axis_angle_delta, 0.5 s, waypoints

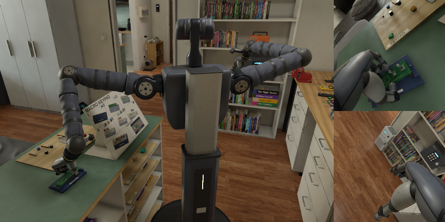R 460 -400 290, 0 0 -100, 100 0 0, 96, tips 15 -12 123, 21 106 124, 4 106 125, -13 107 122, -28 104 102. L -81 594 23, 0 -2 -100, -52 -85 2, 20, tips 19 -22 107, 18 -69 108, 6 -45 63, -10 -43 56, -22 -42 51. Base. Camera -983 264 714, 90 -12 -41, -14 -99 -2

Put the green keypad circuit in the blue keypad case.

right position: 0.0 0.0 0.0
left position: -0.1 0.1 -0.2; rotation: 0.33 0.08 -0.94 4.1; gripper: 0.5; thumb: 0.0 -1.6 -0.6; index: 0.2 1.5 -0.7; middle: 0.0 0.0 0.0; ring: 0.0 0.0 0.0; little: 0.1 0.1 0.1
base: 0.0 0.0 0.0
